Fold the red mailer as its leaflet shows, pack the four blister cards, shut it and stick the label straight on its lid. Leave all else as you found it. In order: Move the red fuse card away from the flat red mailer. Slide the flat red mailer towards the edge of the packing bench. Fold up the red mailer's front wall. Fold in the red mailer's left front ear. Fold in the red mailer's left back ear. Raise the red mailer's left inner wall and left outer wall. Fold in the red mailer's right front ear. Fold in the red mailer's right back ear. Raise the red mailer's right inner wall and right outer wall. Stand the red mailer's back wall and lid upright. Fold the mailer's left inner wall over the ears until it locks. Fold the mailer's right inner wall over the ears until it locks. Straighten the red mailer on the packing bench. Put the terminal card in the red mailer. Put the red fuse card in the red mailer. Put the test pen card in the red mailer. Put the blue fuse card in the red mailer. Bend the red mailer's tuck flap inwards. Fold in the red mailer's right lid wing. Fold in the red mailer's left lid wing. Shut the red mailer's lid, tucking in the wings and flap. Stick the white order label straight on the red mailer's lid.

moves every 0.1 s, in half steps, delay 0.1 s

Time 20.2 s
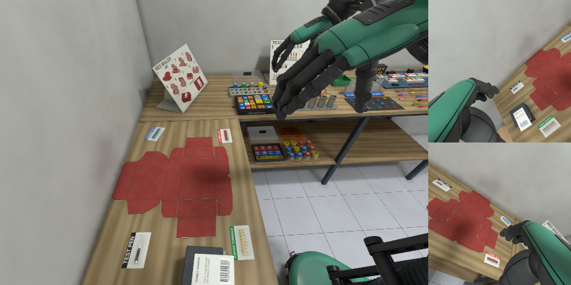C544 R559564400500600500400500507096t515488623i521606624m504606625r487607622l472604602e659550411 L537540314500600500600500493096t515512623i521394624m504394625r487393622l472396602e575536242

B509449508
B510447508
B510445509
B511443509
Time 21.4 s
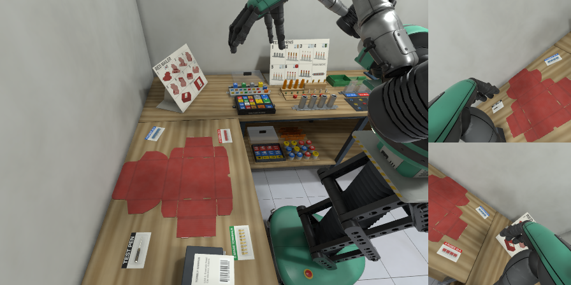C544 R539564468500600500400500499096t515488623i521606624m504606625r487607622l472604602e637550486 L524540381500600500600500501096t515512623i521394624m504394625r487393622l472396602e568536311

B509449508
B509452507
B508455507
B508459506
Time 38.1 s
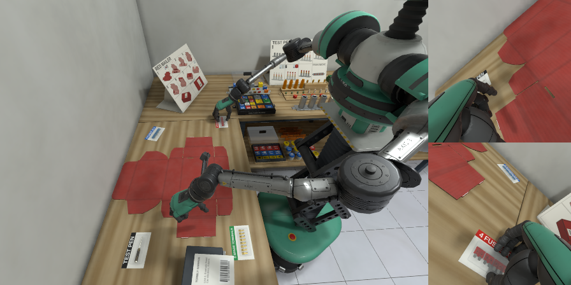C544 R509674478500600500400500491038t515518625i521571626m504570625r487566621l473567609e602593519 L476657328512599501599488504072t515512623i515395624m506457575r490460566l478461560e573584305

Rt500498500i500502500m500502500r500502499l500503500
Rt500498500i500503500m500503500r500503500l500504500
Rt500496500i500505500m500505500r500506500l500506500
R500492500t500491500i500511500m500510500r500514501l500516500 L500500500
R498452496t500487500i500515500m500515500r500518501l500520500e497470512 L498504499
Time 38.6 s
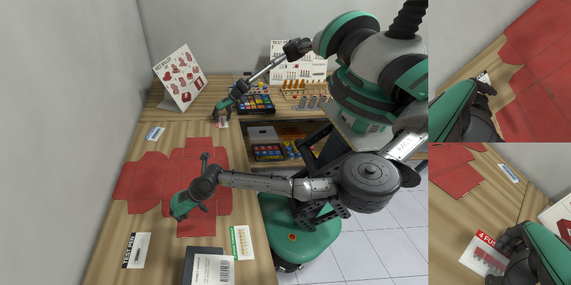C544 R509673478500600500400500491048t515514625i521577626m504576625r487573621l473575609e602593519 L476657328512599501599488504072t515512623i515395624m506457575r490460566l478461560e573584305

R490416486t500484500i500517500m500517500r500520500l500519498e492464514 L497508501
R469428459500502496500t500483500i500517500m500518500r500519500l500513496 L499508502
R447460430500502493500t500483498i500514499m500518500r500519500l500513494 L500508500
R432480416500502493500i500510499m500514500r500512500 L497508498
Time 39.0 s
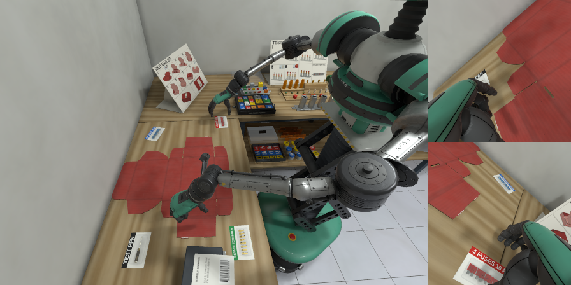C544 R502660470502600500400502492091t515493624i521598626m504598625r487599622l473596607e595593517 L476658328512599501599488504072t515512623i515395624m506457575r490460566l478461560e572584306

R430492412500502493500i500507499r500508499l499509495 L496510500
R430496412501504494500i500504499 L496510500
R430496412501504494500 L498508499
R433494411501502494500 L500508500
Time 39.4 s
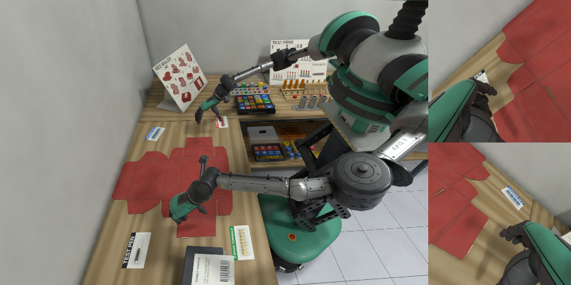C544 R487659450508600500401508494096t515488623i521605625m504606625r487606621l473601604e578601499 L474661328512599501599488504072t515512623i515395624m506457575r490460566l478461560e572585308

R433496414500502496500 L499508502
R441502425500502496500 L498508499
R450508443 L498506499
R462514462500502500500 L500504500
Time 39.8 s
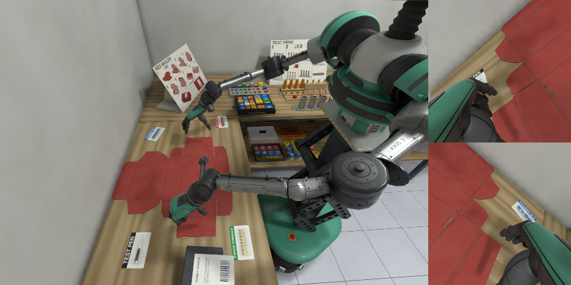C544 R474659434513599501401513495096t515488623i521605624m504606625r487606621l473601604e565601479 L474662328512599501599488504072t515512623i515395624m506457575r490460566l478461560e571586309

R473520479 L501502503
R485514493
hold
hold
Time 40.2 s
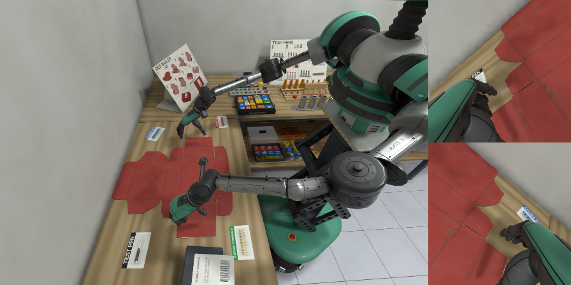C544 R470661431512599500401512496096t515488623i521605624m504606625r487606621l473601604e563600473 L474663328512599501599488504072t515512623i515395624m506457575r490460566l478461560e571587309

hold
hold
hold
hold
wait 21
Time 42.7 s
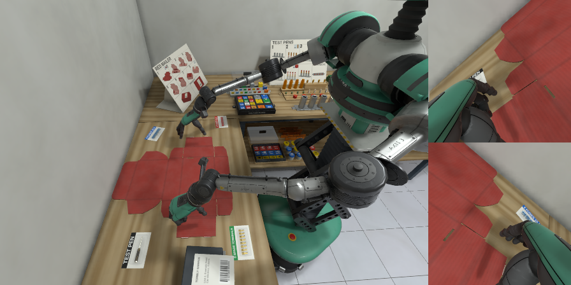C544 R470661431512599500401512496096t515488623i521605624m504606625r487606621l472602603e563601473 L474663328512599501599488504072t515512623i515395624m506457575r490460566l478461560e571587309

hold
R500502500 L500502500
R498518499 L498514499
R497534501 L497528501
R497542501 L496534502
R497540501 L497534501
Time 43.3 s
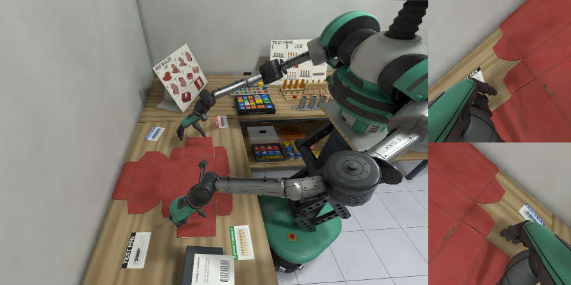C544 R470668431512599500401512496096t515488623i521605624m504606625r487606621l472603603e563602470 L473668328512599501599488504072t515512623i515395624m506457575r490460566l478461560e570589313

R499530502 L499526502
R500520500 L501518503
R500516500 L500516500
R500514500 L501514498
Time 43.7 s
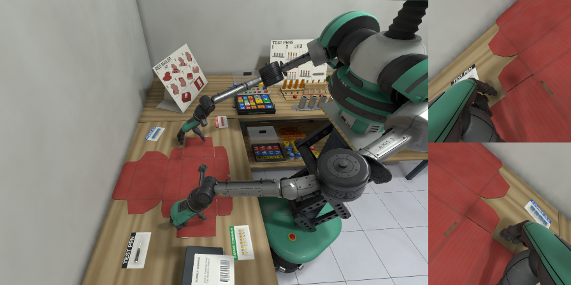C544 R469673431512599500401512496096t515488623i521605624m503606625r487606621l472603603e563603467 L473673328512599501599488504072t515512623i515395624m506457575r490460566l478461560e569591316

L500508500
Rm501501500
hold
R502508501
Rm501502501 Li501500500
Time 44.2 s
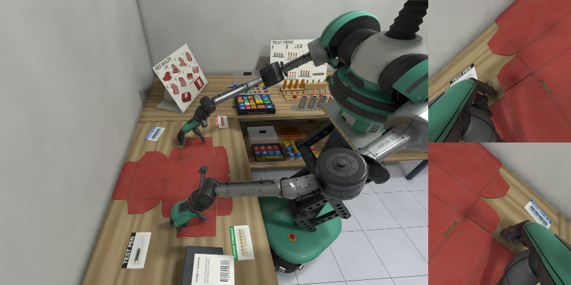C544 R469673432511599500401511496096t515488623i521605624m504605625r487606621l472603603e563603467 L473673328511599501599489504072t515512623i515394624m506457575r490460566l478461560e569592317

L502504501
R511504493e500496507 L510502506
R522500490e507502519 L518500516
R527498514e516508536 L523500538i501502501
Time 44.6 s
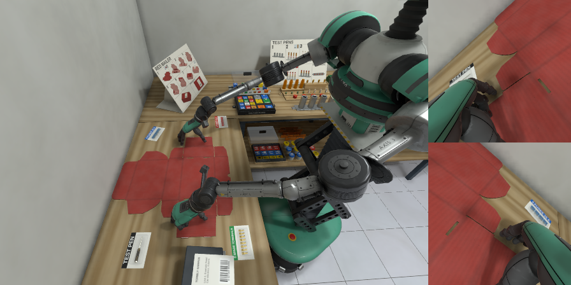C544 R471673430511599501401511496096t515488623i521605624m504609625r487606621l472603603e564603469 L475673330511599501599489504072t515512623i515393623m506457575r490460566l478461560e571591314

R527498543499498497500e521508553 L530500558e504492486
R531498557m500498500 L536500563i501503501
R537500554 L543500555
R550500533m499499500 L558500536499498497500i501503501
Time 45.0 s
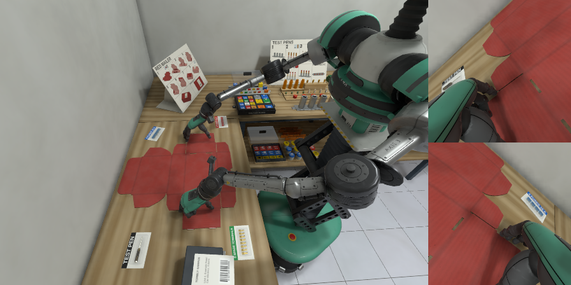C544 R478673441511599501401511495096t515487623i521605624m505607625r487606621l472603603e570605482 L482673342511599501599489504072t515512623i515394623m506457575r490460566l478461560e573590310

R563498513501498498500 L569500515i501503501
R569498503501496498500 L576502503501498498500i501505501
R572500502m500499500 L577502501i500505501
R571500504498498499500 L576502503501498498500i500506502e536492457
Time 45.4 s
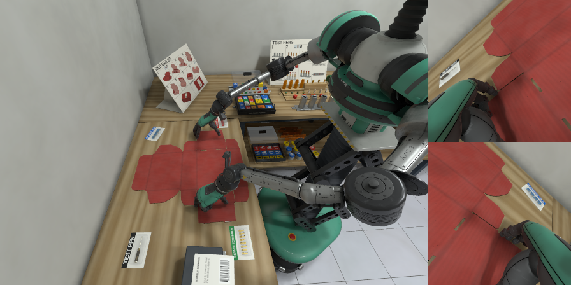C544 R493673443512599501401512494096t515487623i521605624m504607625r487606621l472603603e579607494 L498673344511599501599489506071t515512623i516396624m506457575r490460566l478461560e581590299

R568500505m500498500 L575502504i500506502e534490460
R568500505501498498500 L576502503499498497500i500507502e536494466
R569500503501496498500 L577502501499498497500i500506501e536496468
R569500503 L577504501499498497500i500506501e537496471
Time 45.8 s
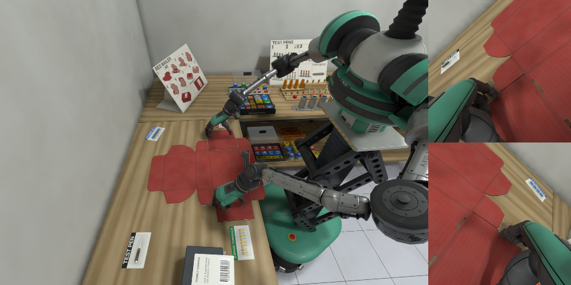C544 R508673444511599501401511492096t515487623i521605624m504606625r487606621l472603603e588606503 L514673345511599501599489508068t515512623i516401625m506457575r490460566l478461560e589588291

R569502503 L576504503i500505501e535496474
R561500505 L569504503
R549500505 L556504502i500505501
R537500502 L541504502
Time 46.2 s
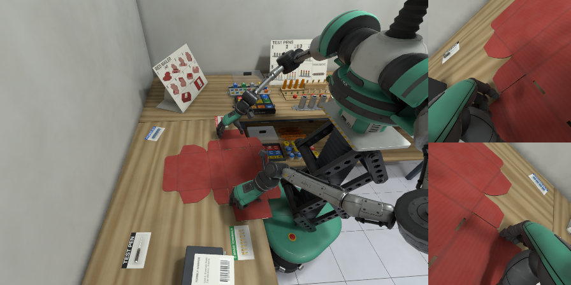C544 R521673445511599502401512492096t515487623i521605624m504606625r487606621l472603603e595604509 L528673346511599501599489508067t515512623i516403626m506457575r490460566l478461560e596587286

R526500500e508490514 L531504500i500505501
R514500500m501500500 L517504499
hold
L503504499i500505501
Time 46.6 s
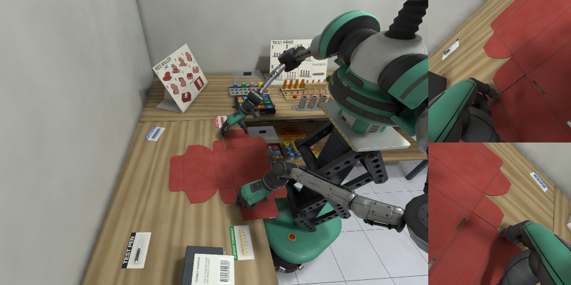C544 R525673444512599501401512492096t515487623i521605624m504606625r487606621l472603603e596603511 L532673346511599501599489508067t515512623i515404626m506457575r490460566l478461560e598587285

hold
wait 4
R501496498500498500500 L501500498i500505501
R500476488499490502500m499500501 L503478499t500494501i500501500
R501458475499480502500m499500500 L504456505500498500500t500489501i500498499
